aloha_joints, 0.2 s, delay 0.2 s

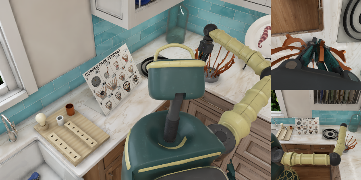R joints 104 63 81 82 -81 -94 -83, 797 -538 169, -1 5 -100, 98 20 0, 5. Torso joints 674. Base. Camera -445 258 1143, 72 -19 -66, -24 -97 1
[1.809, 1.094, 1.408, 1.424, -1.417, -1.632, -1.449, 0.05, 0.674, 0.000, 0.000, 0.000]

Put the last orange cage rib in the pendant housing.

[1.804, 1.097, 1.401, 1.428, -1.418, -1.621, -1.450, 0.00, 0.674, 0.000, 0.000, 0.000]
